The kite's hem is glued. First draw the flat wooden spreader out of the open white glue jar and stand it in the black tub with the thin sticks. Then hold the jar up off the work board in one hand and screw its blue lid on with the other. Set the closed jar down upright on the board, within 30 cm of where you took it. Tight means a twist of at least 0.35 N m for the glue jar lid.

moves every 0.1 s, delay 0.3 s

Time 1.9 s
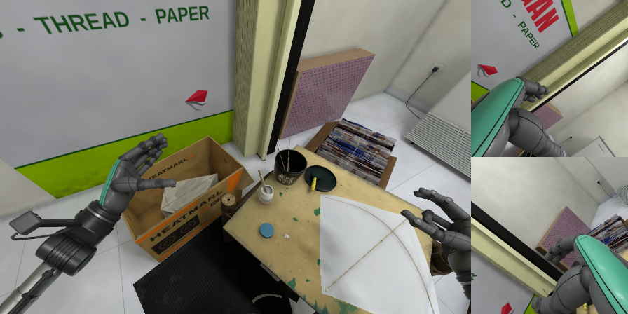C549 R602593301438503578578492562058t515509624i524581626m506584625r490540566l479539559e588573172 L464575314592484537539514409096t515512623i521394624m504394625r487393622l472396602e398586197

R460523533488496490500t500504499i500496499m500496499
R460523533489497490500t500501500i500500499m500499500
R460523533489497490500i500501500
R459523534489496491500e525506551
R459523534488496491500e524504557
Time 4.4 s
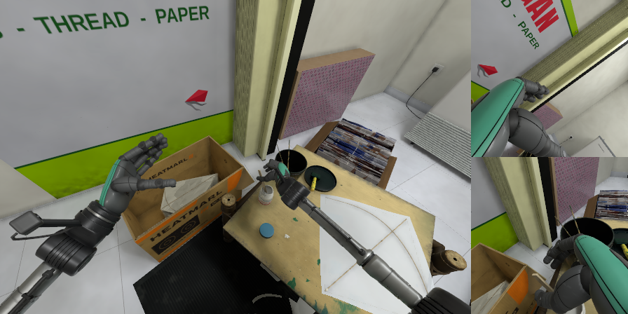C549 R531644359445572542561500580042t515518624i524575625m506575625r490540566l479539559e585596246 L464575314592484537539514409096t515512623i521394624m504394625r487393622l472396602e398586197

R495505497499500501500t500504500i500495500m500495500
Rt500504500i500495500m500495500
Rt500504500i500495500m500495500
R500501499t500505500i500495500m500495500
Rt500505500i500495500m500495500
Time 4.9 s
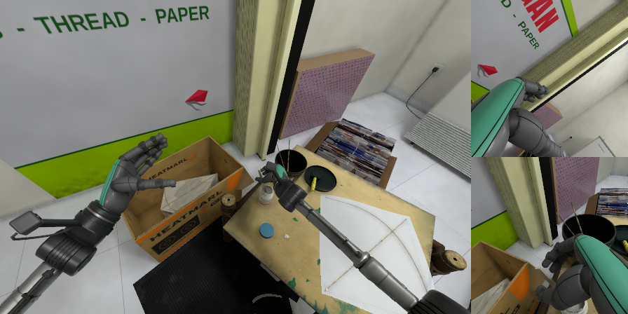C549 R529646357444572542561501580026t515525624i524567625m506566625r490540566l479539559e584597245 L464575314592484537539514409096t515512623i521394624m504394625r487393622l472396602e398586197

Rt500505500i500495500m500495500
Rt500505500i500495500m500495500
Rt500505500i500494500m500495500
Rt500505500i500494500m500495500
Rt500505500i500494500m500494500
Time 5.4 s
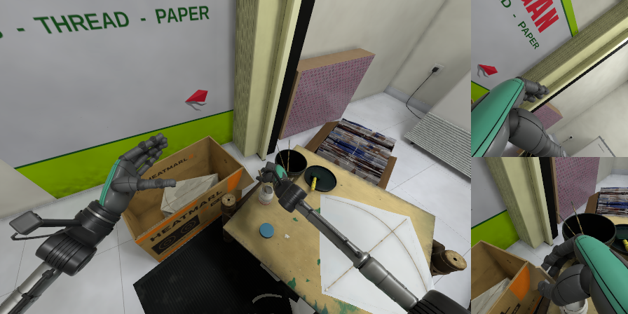C549 R529646357444572542561501580011t515532625i524559626m506558626r490540566l479539559e584597245 L464575314592484537539514409096t515512623i521394624m504394625r487393622l472396602e398586197

Rt500505500
Rt500504499i499497499m500498499
Rt501510496i498495498m500496497r500501498l500501498
Rt501517493i498493496m499493495r500500497l500500497
Rt502517493i498492496m499492495r500500497
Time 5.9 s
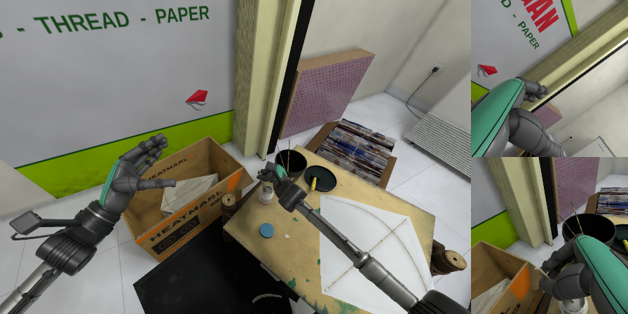C549 R529646357444572542561501580000t515537625i524552626m506552626r490540566l479539559e584597245 L464575314592484537539514409096t515512623i521394624m504394625r487393622l472396602e398586197

Rt502517494i498491497m499492496r500500497l501500498
Rr500500497l501501498
Rr500500497l501501498
Rr500500497l500500498
hold
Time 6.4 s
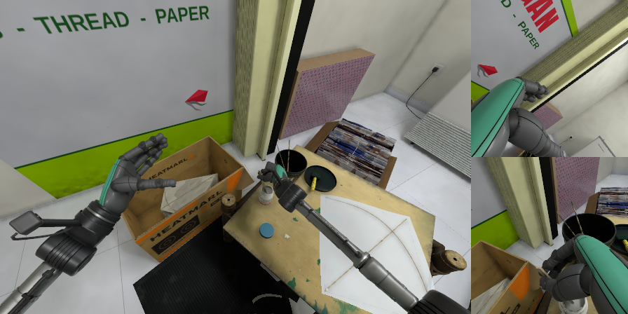C549 R529646357444572542561501580000t515539624i523551626m505552625r490540562l479539556e584597245 L464575314592484537539514409096t515512623i521394624m504394625r487393622l472396602e398586197

Rr500501497l500500498
hold
R500502500
Rt501517493r499501499l500501499
hold
R501502500
Rr500501499l500501499
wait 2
R499498501
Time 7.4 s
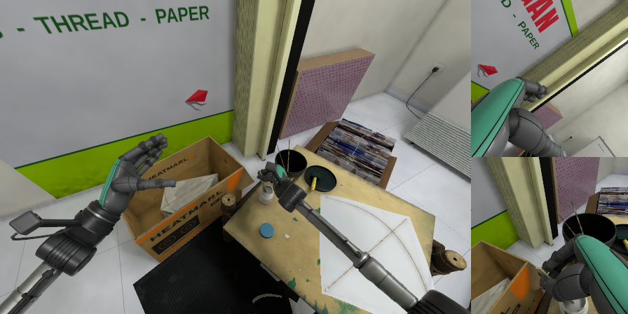C549 R529646357444572542561501580000t515539624i524551626m505552625r490541557l479541552e584597245 L464575314592484537539514409096t515512623i521394624m504394625r487393622l472396602e398586197

R497493502
R493482505
R489471508
R487463510
R486460511501499500500e501494515
R492458510503499501500e505492513
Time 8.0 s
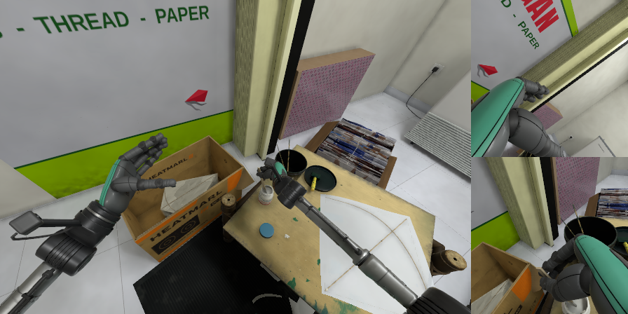C549 R527641358444572542561501580000t515539624i524551626m505552625r490542556l478542551e584597246 L464574314592484537539514409096t515512623i521394624m504394625r487393622l472396602e398586197

R501457509505499503500e510492508
R513460508507499505500e517491500
R525468508510498506500
R537479510512498507500
R546489513513497508500
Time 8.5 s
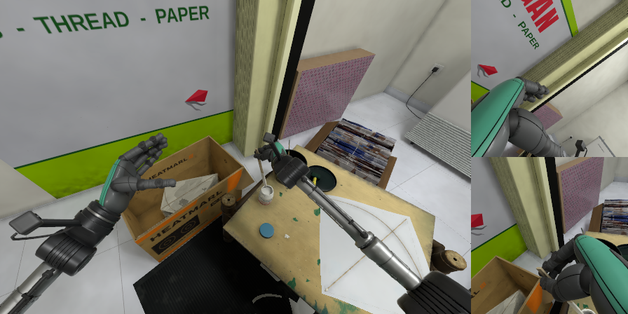C549 R524620363442569544560499580000t515539624i523551626m505552625r490542556l478542551e586594252 L464575314592484537539514409096t515512623i521394624m504394625r487393622l472396602e398586197

R549496515514497509500
R549498515514497509500
R541500512511498507500
R530500508508499505500
R516500504505500503500
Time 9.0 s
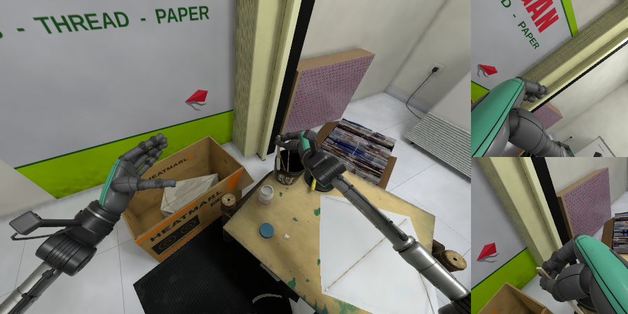C549 R543611370432550554557489581000t515539624i523551626m505552625r490542556l478542551e597590247 L464575314592484537539514409096t515512623i521394624m504394625r487393622l472396602e398586197

R507501502
hold
R500501500
hold
R499502500
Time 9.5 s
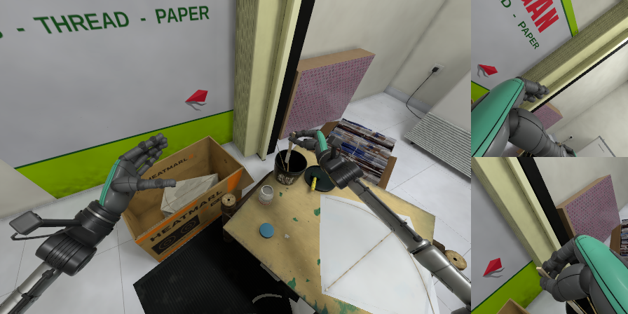C549 R554610373429540558556484581000t515539624i523551626m505552625r490542556l478542551e599588245 L464575314592484537539514409096t515512623i521394624m504394625r487393622l472396602e398586197

R500507501
R500515502500500499500
R500528502
R499539502499500499500
R500547501
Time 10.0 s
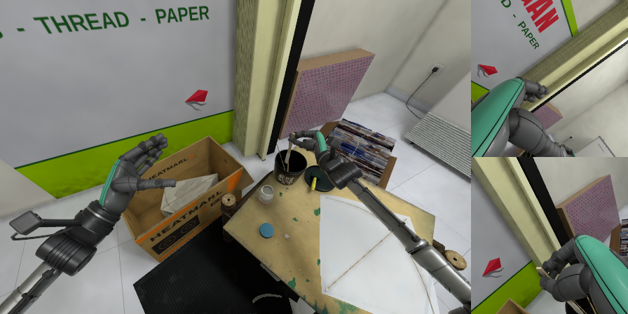C549 R554611373429540558557484581000t515539624i523551626m505552625r490542556l478542551e599589245 L464575314592484537539514409096t515512623i521394624m504394625r487393622l472396602e398586197

R500548501
R501545500
R501537500
R501527500
R501520500
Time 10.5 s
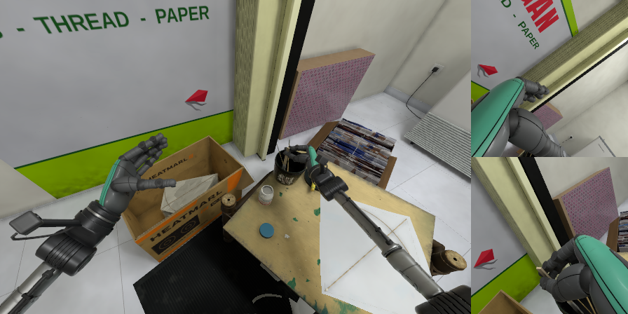C549 R554632374429541557556484581000t515539624i523551626m505552625r490542556l478542551e590593247 L464575314592484537539514409096t515512623i521394624m504394625r487393622l472396602e398586197

R502513501i498491496m500493497r500501500
R501508501
hold
hold
hold
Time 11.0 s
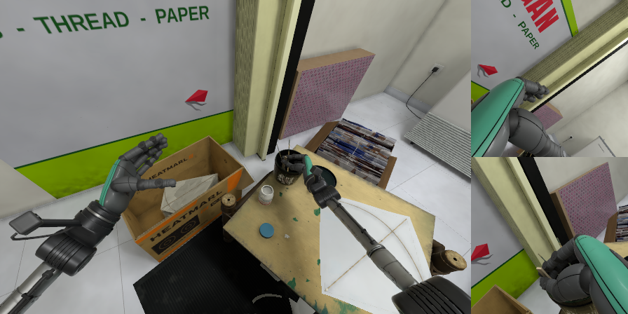C549 R555642375429541557556484581000t515539624i524551625m505552625r490543556l478542551e584595251 L464575314592484537539514409096t515512623i521394624m504394625r487393622l472396602e398586197

hold
Rt501512496i498494497m500495497
Rt500503499i499498499m500498499
R500502500t500499500i500501500m500501500
Rt500499500i500501500m500501500
Rt500499500i500502500m500502500
Rt500498500i500503500m500502500
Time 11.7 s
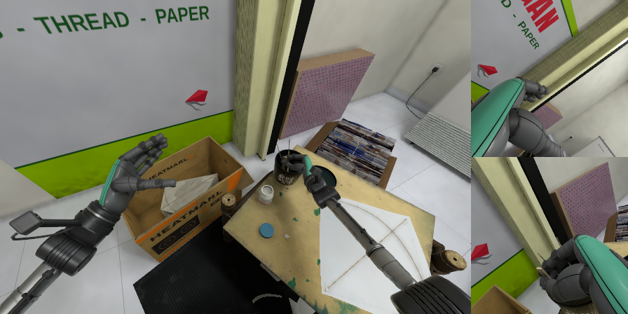C549 R555643375429541558556484581000t515538624i524551625m506553625r490543556l478542551e583595251 L464575314592484537539514409096t515512623i521394624m504394625r487393622l472396602e398586197

Rt500494500i500508500m500507500r500499502l500499501
Rt500489500i500514500m500512500r500497503l500499504
Rt500485500i500516500m500516500r500498506l500499503
Rt500487500i500514500m500513500r500499504l501499505
Rt500493500r500500503l500500503
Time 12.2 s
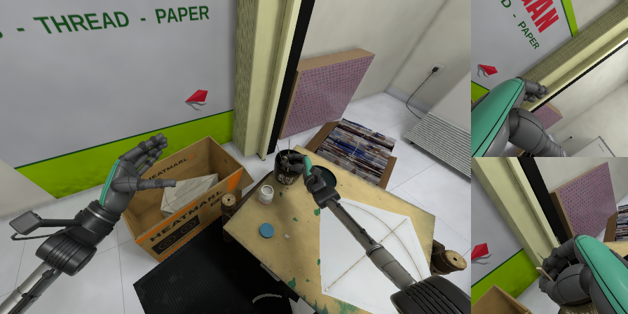C549 R555643375429541557556484581007t515534624i524555625m506557625r490543557l478541551e583595251 L464575314592484537539514409096t515512623i521394624m504394625r487393622l472396602e398586197

Rt500498500r500500502l500500503
Rr500500502
Rr500500502
R500500499r500500502l500500501
R501496497r500500502
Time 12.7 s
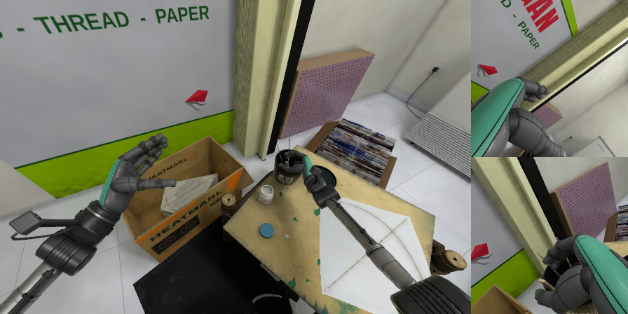C549 R555643375429541558556484581040t515519624i524574625m506574625r490540563l478540557e583595251 L464575314592484537539514409096t515512623i521394624m504394625r487393622l472396602e398586197

R503490494
R506483489l501499501
R508479486
R509481487
R507487491
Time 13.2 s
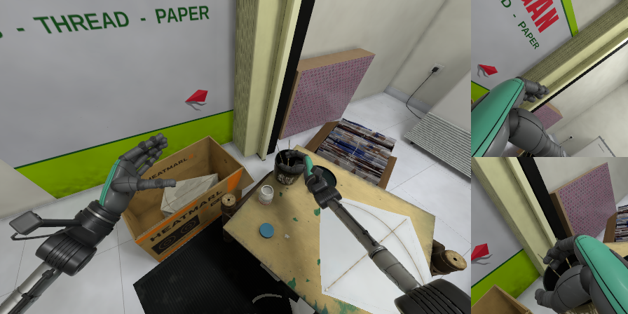C549 R555641373429541558556484581040t515519624i524574625m506574625r490540566l478540559e585595249 L464575314592484537539514409096t515512623i521394624m504394625r487393622l472396602e398586197

R505494496
hold
hold
hold
hold
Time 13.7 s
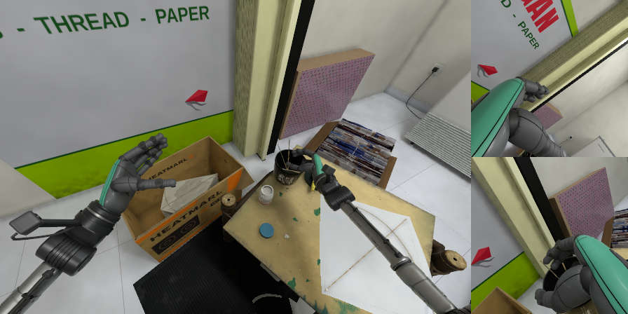C549 R559633368429541558556484581040t515519624i524574625m506574625r490540566l479539559e592594242 L464575314592484537539514409096t515512623i521394624m504394625r487393622l472396602e398586197

Li501500500r500511501l500502501
Li502500500m501500500r500542494l502524507
Li502500500m502500500r502563467l506554496
Lr503549448l507560467
Ll504536455
Ll501509467
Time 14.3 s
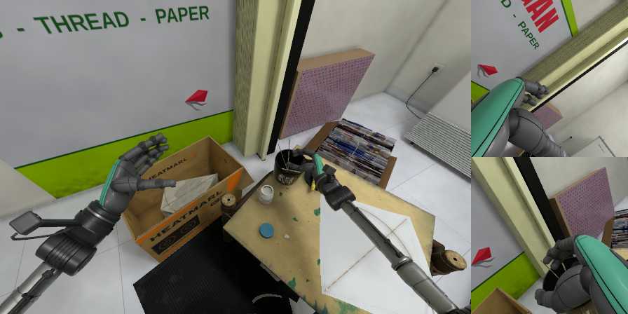C549 R559633368429541557556484581040t515519624i524574625m506574625r490540566l479539559e592594242 L464575314592484537539514409096t515512623i522395624m504394625r487412622l472404606e398586197

Lr500500496l500499486
Rm500501500 Li500502501r500499495l501499494
R500501498t500494500i500506500m500506500 L502503500500501502500t500494501i500508501m500506500
R501501496500499500500t500488500i500512500m500512500 L505507500500502504500t500489501m500512500
R501501495499498500500t500484500i500516500m500515500 L511512501501503509500t500492501
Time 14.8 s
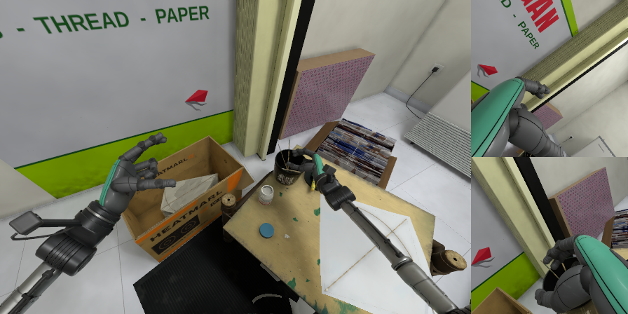C549 R559633368429541557556484581040t515519624i524574625m506574625r490540566l479539559e592594242 L464575314592484537539514409096t515512623i523394624m506394625r490461570l478462563e398586197

R502501495t500486500i500514500m500514500 L518518502502505513500t500495500i501504500
R502501495499498501500t500491500 L522522502502506517500t500495501i500503500
R502501494 L524525502501507518500t500489501i500506501m500504500r500499498l500499498
R501500494499498500500 L525525502501507519500t499500500i500501500m501500500r500499500l499500500
R502501493499498500500 L524525503502507519500t500503499i500499500r500500501l500500501
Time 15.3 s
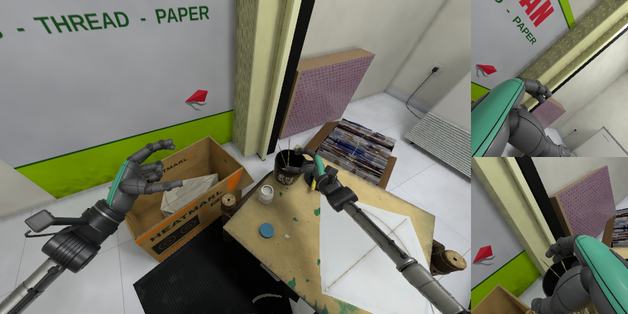C549 R559633367428542556555485582072t515503625i524591625m506591626r490540566l479539559e595593241 L469579314594494533533519408082t515502624i523404625m506405625r490460566l479461559e396585201

R502501492499497501500 L524525503502507520500t500505499m500498500
R503501489498497501500 L524526502501507520500
R504501487498497501500 L525525502501507519500
R504502486497496501500 L525525502501507519500
R504502486498496501500 L525525503502507519500
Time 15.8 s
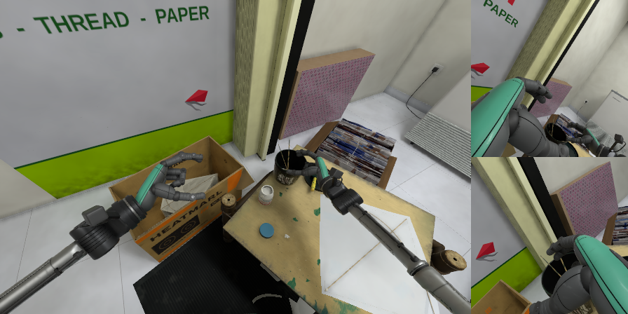C549 R560633363426542553552486584080t515499625i524594625m506594626r490540566l479539559e599590239 L482592315595523521514529405078t515500624i524406626m507406625r490460566l479461560e390581215

R504501487498496501500 L525525503502507520500
R503502487498496501500 L525525502501507519500
R504503488498496500500 L526525502501507519500
R503505487498496500500 L526526502501507519500
R503505488498496501500 L527525502502508520500e517481548
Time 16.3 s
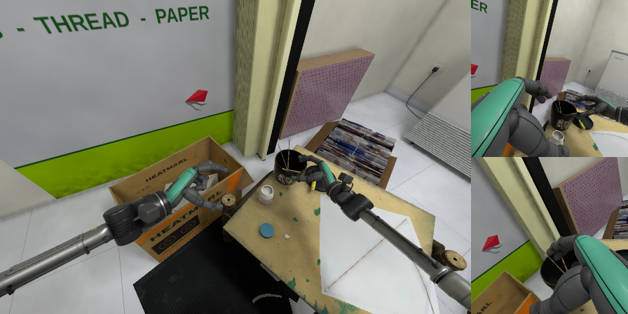C549 R562633356422543547547491588080t515499625i524594625m506594626r490540566l479539559e605585237 L495606316584552511492533406079t515500624i523406626m506406625r490460567l479461560e388574235

R503506488498497501500 L527525503502508520500e522481547
R504507488498497501500e506494496 L527525503502507520500e527483544
R504507488498497501500e505494497 L527525502501507519500
R504506489498496501500e506493499 L527525501502507519500
R503506490498497500500 L528526502502507519500
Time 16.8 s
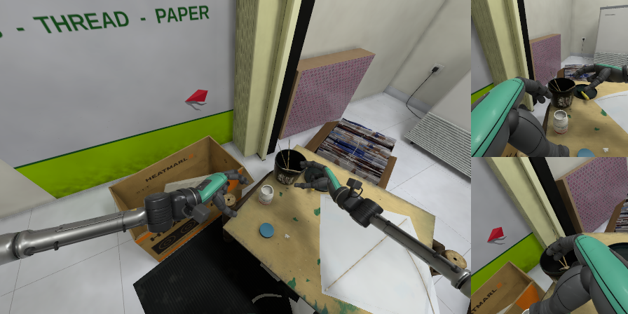C549 R563635350419543540542494591080t515499625i524594625m506594626r490540566l479539559e610580235 L508619316564577503469529409079t515500624i523406626m506406625r490460567l479461560e396567257

R502506492498498500500 L528526502502507519500
R501505494499498501500 L528525503502507519500
R501504495499498501500 L528525502502507519500
R501504496 L528526502501507519500e556488522
R501503496499499500500 L527525502501507518500e557489516
